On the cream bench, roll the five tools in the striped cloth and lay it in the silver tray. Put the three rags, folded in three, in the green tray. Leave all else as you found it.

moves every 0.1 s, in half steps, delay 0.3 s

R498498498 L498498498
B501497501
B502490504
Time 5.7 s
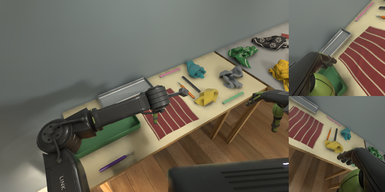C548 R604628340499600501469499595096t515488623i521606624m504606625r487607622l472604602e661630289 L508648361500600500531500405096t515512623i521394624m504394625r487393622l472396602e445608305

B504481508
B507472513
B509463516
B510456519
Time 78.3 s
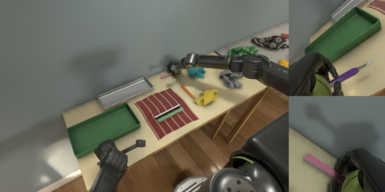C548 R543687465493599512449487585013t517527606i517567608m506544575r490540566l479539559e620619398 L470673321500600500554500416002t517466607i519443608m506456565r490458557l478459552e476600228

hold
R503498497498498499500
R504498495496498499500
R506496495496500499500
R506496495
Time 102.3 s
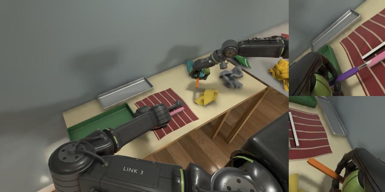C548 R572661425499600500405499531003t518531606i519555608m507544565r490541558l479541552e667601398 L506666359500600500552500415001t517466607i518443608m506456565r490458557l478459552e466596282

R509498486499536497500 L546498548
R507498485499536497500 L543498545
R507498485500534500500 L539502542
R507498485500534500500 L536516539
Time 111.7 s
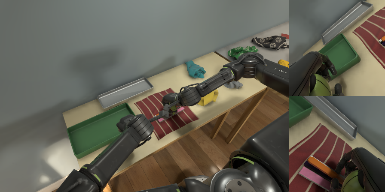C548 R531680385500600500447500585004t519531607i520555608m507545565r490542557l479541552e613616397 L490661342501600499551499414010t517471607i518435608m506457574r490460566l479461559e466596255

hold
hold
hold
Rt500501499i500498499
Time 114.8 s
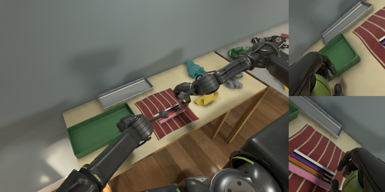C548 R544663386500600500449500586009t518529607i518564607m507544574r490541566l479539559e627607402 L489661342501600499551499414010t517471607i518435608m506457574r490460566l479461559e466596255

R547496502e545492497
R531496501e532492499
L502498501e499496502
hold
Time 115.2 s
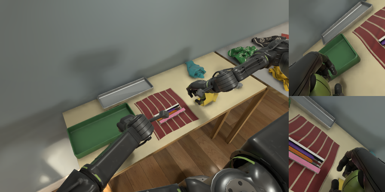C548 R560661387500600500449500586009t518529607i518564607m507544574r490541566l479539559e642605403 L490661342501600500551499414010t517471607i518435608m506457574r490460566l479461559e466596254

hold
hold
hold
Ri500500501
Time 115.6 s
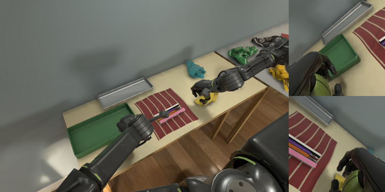C548 R565661387500600499449500586009t518529607i518564607m507544574r490541566l479539559e646604403 L490661342501600500551499414010t517471607i518435608m506457574r490460566l479461559e466595255

Rt500497504i499504506m499500504
Rt500486513i500517515m498505522
Rt501475517i501532516m498527543
Rt499466512i505534509m500551544
Rt500473504i502521501m503552527
Rt497485499i504508499m501537508
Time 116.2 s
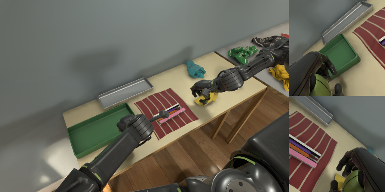C548 R565661387500600499449501586017t518525612i517571616m505543582r490541566l479539559e646604403 L490661342501600499551499414010t517471607i518435608m506457574r490460566l479461559e466595255

Rt498493498m501518500
Rt498497499i503501500
hold
Li500500501
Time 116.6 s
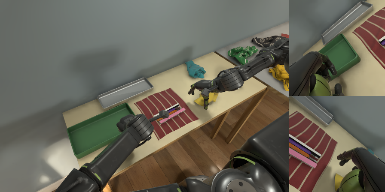C548 R565661387500600499449501586096t517491624i521605624m507598626r490541566l479539559e646604403 L490661342501600499551499414010t517471607i518435608m506457574r490460566l479461559e466595255

Lt501505507i499493509m499500509
Lt501517515i500479516m498490530
Lt500531517i501466514m499462547
Lt499531510i504469506m500441539
Lt498525501i506482500m502455520
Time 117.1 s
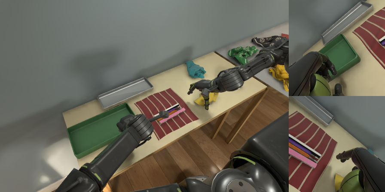C548 R565661387500600499449501586096t515488623i524605624m507606625r490541566l479539559e646604403 L490661342501600499551499414012t517472608i517434611m506457576r490460566l479461559e466595255

Lt498512498i505493499m502474503
Lm501489500
hold
Lt500501500
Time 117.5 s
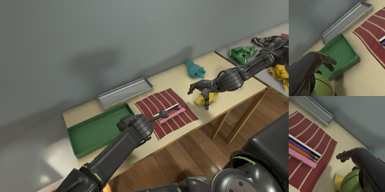C548 R565661387500600499449501586096t515488623i524605624m507606625r490541566l479539559e646604403 L490661342501600499551499414091t517506625i521396625m505405626r490460566l479461559e466595255

Rt500513501i500491501m500491500 L504498499t500488501i500508500m500509499
R503500499502498501500t500517501i500488501m500488500 L508498502t500484501i500512500m500511499
Rt500515501i500488500m500488500 L515498505500502500500t500486501i500512500m500511500
R503498499500496500500t500513500i500490499m500488500 L522498509502504501500i501511500m500513500
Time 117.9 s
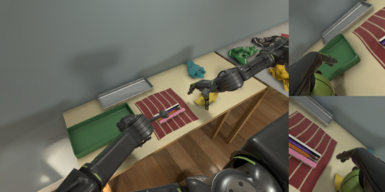C548 R565661387500600499449501586096t515488623i524605624m507606625r490541566l479539559e646604403 L490661342501600499551499414096t515512623i523396625m506394626r490460566l479461559e466595255

R501498498500496500500t500514500i500489500m500488500 L528498511502506501500i501513500m500512500
R501500496500494500500t500513500i500487500m500488500 L534498513500506500500t500499498i500512500m500512500
R501500496500494500500t500511500i500487500m500488500 L535500515499506502500t500492499i500512500m500512500
R501500496500494500500t500509500i500488500m500488500 L535500515499506502500t500490500i500512500m500512500
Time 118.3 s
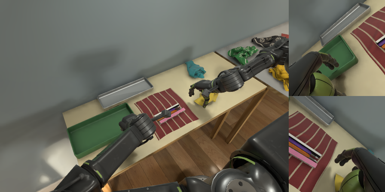C548 R565661387500600500448500585073t515504624i524592625m507593625r490541566l479539559e646604403 L492661343501600500551499414074t515496627i523408625m506406625r490460566l479461559e466595257

R501502496500494500500t500507500i500493500m500489500 L535500515500506500500t500489500i500507500m500511500
R501504496500494500500t500502500i500498500m500499500r500500499 L533502515500506500500t500489500i500505500m500505500
R499504496500494500500t500499500i500499500m500499500 L532504512500506500500t500489500m500504500
R499504496t500501500i500499500m500498500 L530504512500504500500t500499500i500502500
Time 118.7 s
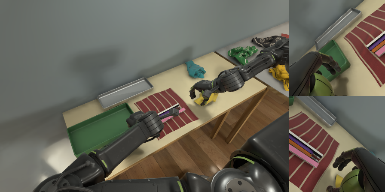C548 R565661386500600500443500582039t515521624i524574625m507576625r490541566l479539559e647604402 L499662347500600500546500411049t515489624i524426625m506425625r490460566l479461559e465595265

R499504496502496501500t499500500m500499500 L528502511500504500500t499500500m500501500
R500504494502496501500t500502500i500499500m500499500 L526504510502504501500t500498500i500501500m500501500
R500506494500496500500t500501500i500499500m500499500 L526506510502504501500t500492498i499503499m500502499r500500499l500500499e503500530
R499506496t500503500 L524506510t500498500i499500500m500501500r500500501l500500501
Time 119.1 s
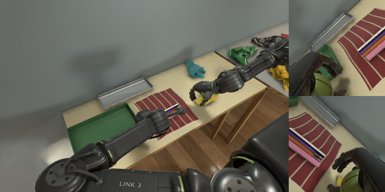C548 R565662386500600500440500580034t515523624i524571625m507572625r490541566l479539559e647605402 L505662349500600500543500410032t515478625i524431625m506431625r490460566l479461559e465596273

R499506496499498502500t500507498i500497499m500496499r500500498l500500498 L522504509500502500500t500496500i500502500m500502500r500500499l500500499
R500508494t500501500i500499500m500499500r500500501l500499500 L518506508t500501500i501499500m500499500r500500501l500500501
R500508494500498500500i500499500l500500501 L517506507500502500500t500499500m500499500
R498510493t500497501r500500501 L517508505i500498500
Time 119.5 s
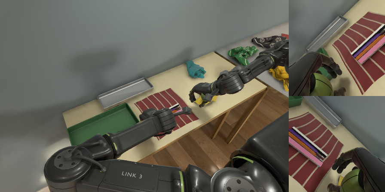C548 R564664385500600501438500579031t515524624i524570625m507570625r490541566l479539559e647606402 L511664352500600500540500408027t515475624i523433625m506433625r490460565l479461559e466596280

R498512493 L515512505
R498518493t500499500 L515518505
R498524493 L513522504
R498530493 L512528502
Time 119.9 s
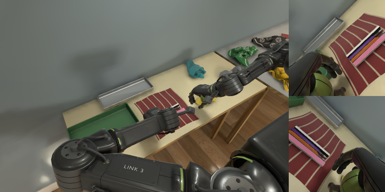C548 R564666384500600500437500578027t515526624i524568625m507568625r490540566l478539560e646607402 L515666354500600500539500408027t515475624i524432625m506432625r490460566l479461560e467597285

R498530493 L510528503
R498528493 L510526501
R498524493 L506520500
R499516496 L504516499
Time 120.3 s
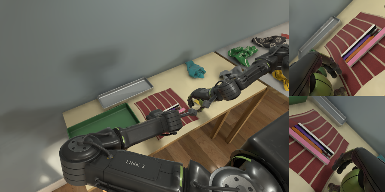C548 R563672382500600500437500578028t515525624i524568625m507569625r490540566l478539560e645611402 L518671355500600500539500408028t515474624i524432625m506432625r490460566l479461560e468601289

R501510496 L503510499
R501504498 L503504499
hold
hold
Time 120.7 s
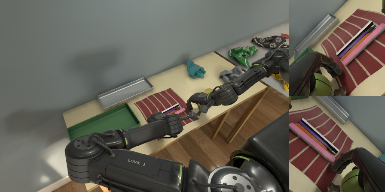C548 R562677381500600500437500578028t515525624i524568625m507569625r490540566l478539560e643615401 L519676356500600500539500408028t515474624i524432625m506432625r490460566l479461560e469604291

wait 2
R501500498 L500500500
R501504498 L499504502
R503508499502500501500 L499508502502500501500
R503512499e498504499 L499510502
R501512498501502503500e498504499 L499512502502500501500
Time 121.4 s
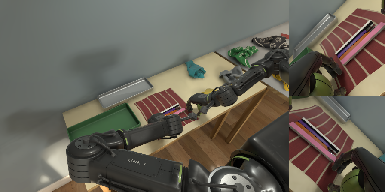C548 R562678381500600500437500578028t515525624i524568625m507569625r490540566l478539560e643616401 L519677356500600500539500408028t515474624i524432625m506432625r490460566l479461560e469605291

R501510498 L500512500
R501510498 L500508500
R501508498 L499504502502500501500
L500502500
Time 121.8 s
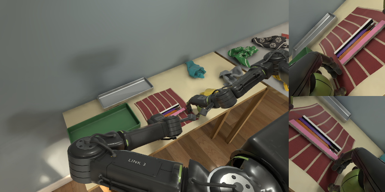C548 R562681381500600501437499578028t515525624i524568625m507569625r490540566l478539560e643617401 L519679357500600501539501408028t515474624i524432625m506432625r490460566l479461560e469606291

hold
hold
hold
hold
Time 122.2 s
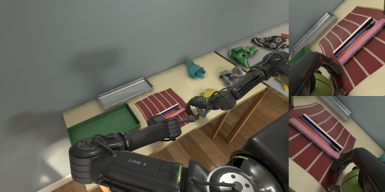C548 R562683381499600501438498578028t515525624i524568625m507569625r490540566l478539560e643618400 L518681357500600502539502408028t515474624i524432625m506432625r490460566l479461560e469608291

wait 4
R502502501 L501502498
R502504501 L501504498
R503504499 L501504498
R501504498 L501504498
R501506498
L500504500
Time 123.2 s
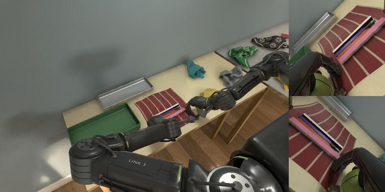C548 R562683381499600501438498578028t515525624i524568625m507569625r490540566l478539560e643618400 L518682357499600502539502408028t515474624i524432625m506432625r490460566l479461560e469608291

R503504499
Lt500501500
hold
hold
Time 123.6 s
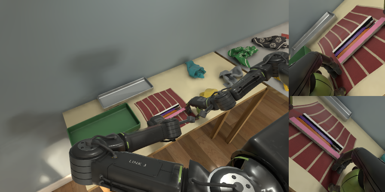C548 R562683381499600501438498578028t514526624i524568625m507569625r490540566l478539560e643618400 L518682357500600502539502408027t515474624i524432625m506432625r490460566l479461560e469608291

Rt501503500i500499500m500498500 Lt500496500i500501500m500501500
Rt501511498i499496499m500495498r500500498l501500498 Lt501487497i499506499m500506498r500500498l500500498
Rt502518495i499492498m499492497r500500497 Lt502477493i499510497m500510496r500500497l501500497
R500502500t502517495i499492498m499492497r500500497l501500497 Lt502478493i499511497m499510496r500500497
Rt501509497m500495499r500500497 Lt502484494i499509497m499509497r500500497l501499497
R501502496t500505499i500496500m500496500r500500497l501500498 L503500497t500494498i499505499m500504499r500500497
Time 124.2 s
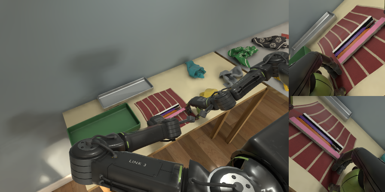C548 R562683381499600501438498578024t515528624i524567625m507566625r490541565l478539559e643618400 L518682357500600502539502408023t515472624i523433625m506434625r490460566l478461559e469608291

Rt500501500r500500497l500500498 L503502497t500500501i500503500m500502501r500500497l501500498
R503502497t499497502i500500501m500500501r500500497l500500498 Lt499504503i500501501m500500502r500500497l500500498
R503504499t499495503l500500498 Lt499506503m500499502l500500498
Rt499494503m500502501r500501497l500501498 L501504498t499506503i500500501r500499497l500500498
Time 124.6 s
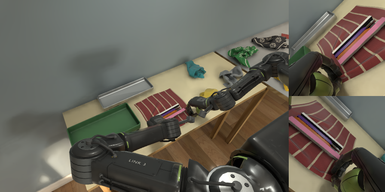C548 R562684381499600501438498578000t517544619i523559623m506559622r490540562l479539556e643619400 L518683357499600502539502408000t517454618i523441623m506443621r490460562l479460556e469608291

Rt499495502i501502501m500501501r499501499 Lt499505502l500499498
Rt499494502m500501501r499501500 L501504496t500504502i501498501m500499501r500498499l500499500
Rm500501501l500500501 Lt500504501m500499501r500499501
Rt499492502i500503501m500503501r500500503l501499503 Lt499506502i501497501m500497501r500501502l501501502
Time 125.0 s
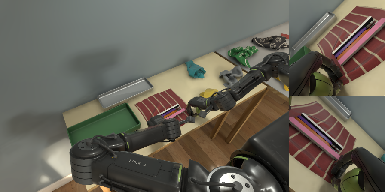C548 R562684381498600502438498578001t516542621i523558623m506558623r491540559l479540554e643619400 L518683358499600503539503408002t516459622i523442623m506443623r490460559l479460553e469609291

Rt500491502i500504501m500504501r500499504l500499503 L501504496t499509502i501495501m501495501r500501506l501501505
R503504499t500491502 Lt499509502r500501504l500500504
Rt500490502i501504501m500504501r500500502l500500502 Lt499510502i500495501m500495501l500500503
Rt500490503i501504502m501503502r500500502 L501504496t499510502i500496501m500496501r500500502l500500502
R503504497t500497502i500502501m500501501r500500504l501500503 Lt500503501i500498501m500500501r500500503l500501502
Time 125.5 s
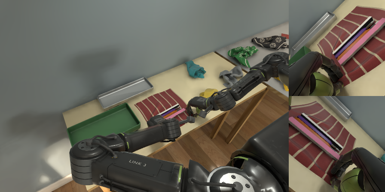C548 R562684381498600502438498578005t515539622i523559624m506559624r490541560l479540555e643619400 L518683357499600503539503408004t516461622i523442624m506442624r490459559l479460554e469608291

R503504497t500505499i500498499m500497499r500500501l501500501 L501504496t501495499i500502500m500503499r500500501l500501501
Rt501512497i499494498m500493498r500501498l501500498 Lt501488497i499505499m500507498r500500498l500500498
R503504499t501509497i500495499m500495498r500500497 L501502498t502485495i499507498m499507497l501500497
Rt501510497i499495499m500495498r500500497 L501502498t502483493i499509497m499508496r500500497
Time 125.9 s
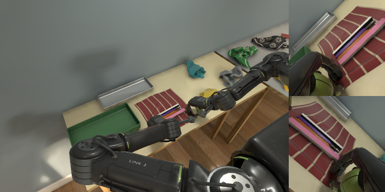C548 R562683381498600502438498578013t516534623i524562625m506563625r490540563l478540557e643619400 L518682357499600502539502408014t515466623i523437625m506437625r490460564l479460558e469608291

Rt500507497i499496499m500496498r500500497l500500498 L501502498t501489496m500506498r500500497l501499498
R503502497t500505498m500497499l500500498 Lt501492497i499505499m500504499l500500498
Rt500503499i500498499m500498500r500500497l500501498 L503504497t500493498r499500497l500500498
R503504499t499500500i500499500m500500501r500501497l500501498 Lt500495498i499504499m500504499l500500498
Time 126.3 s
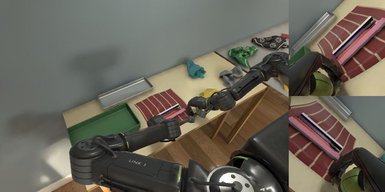C548 R562684381499600501438498578000t516544621i523557624m506557623r490540562l479540556e643619400 L518683357499600502539502408000t516455620i523442624m506444623r491460562l479461556e469608291

Rt499499501l500501498 Lt500499500i500502500m500502500r500499497l500499498
Rt499497502i500501501m500501501l500501498 L501504496t499501501i500501500m500501500r500499498l500499498
Rt499496502m500502501r500501500 Lt499503501m500500501
Rt500501500i500499500m500499500l500500501 Lt500499500i500502500m500502500r500499499l500499499
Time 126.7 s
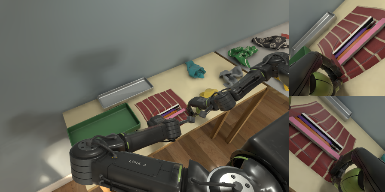C548 R562684381499600502438498578000t516545621i523557624m506556623r490540559l479540554e643619400 L518683357499600503539503408000t516454621i523442624m506444623r490460559l479460554e469608291

Rt500502499r500501500l501500500
Rt501507497i500496499m500496498 Lt501492497i500505499m500504498r500499500
Rt501511495i499494498m499494497r499501499 Lt501487495i499507498m500506497
Rt502519490i498490496m499490495 L501502496t502478489i498511495m499511494
Rt503526486i498486495m499488494 Lt503473486i497514494m499513493r499499499
Ri498486494r500500499l500500499 L503504499t503473485m499514492
Li498515494m500513493
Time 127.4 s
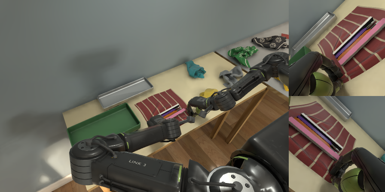C548 R562684381498600502438498578000t516544622i523556624m506555623r490542557l479541552e643619400 L518683357499600503539503408000t516456622i523444624m506445624r490458557l478459552e469608291

Rt503523487i497486494m499489494
hold
Rt503523487m500489494 L501504496t502473485m498513493
Rm501492496 Li496515494l500500499
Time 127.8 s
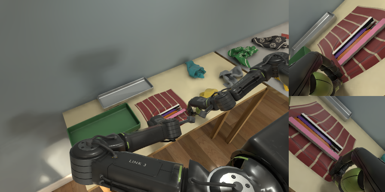C548 R562684381498600502438498578000t517549620i524554624m506552623r490543557l478541551e643619400 L518683357499600502539503408000t516455622i523444624m504447623r490457556l478459551e469608291

Rr500501499 Lm499513493
Ri495485493 Lt503474485i496516493
Rt503519489i495485494m499497500 L501504498
hold
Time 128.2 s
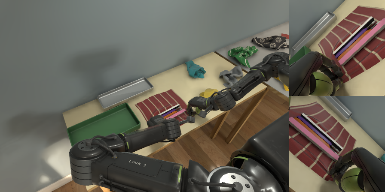C548 R562684381498600502438498578000t517553619i525555624m507547620r490543556l478541551e643619400 L518683357499600503539503408000t517453621i525444625m503452621r490457556l478459551e469608291

Ri497484493
Rm500499500
R504504501m500499500 L503502499
R502500501t504520488i497484493 L503500499
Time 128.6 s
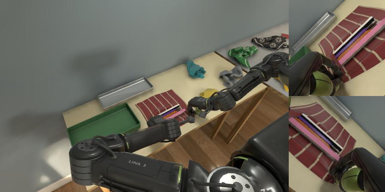C548 R562684381498600501437498578000t515553619i522555625m505542618r490543556l478541551e643619400 L518683357499600503539503408000t517453621i525444625m503453621r489457556l478459551e469608291

R502496501 L500494500
R499490502m500498499 L500488500
R499486502 L501484503
R499484502m500497499 L501484503
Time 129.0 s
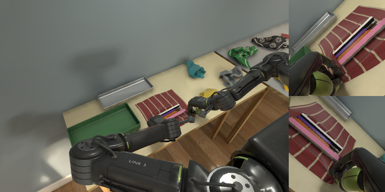C548 R562684381499600501438498578000t516554619i524554624m505542618r490543556l478541551e643619400 L518682357499600502539502408000t517453621i525443625m503453621r489457556l478459551e469608291

hold
Lm502506497
hold
Rt504511493i497491496m501498499l500501499
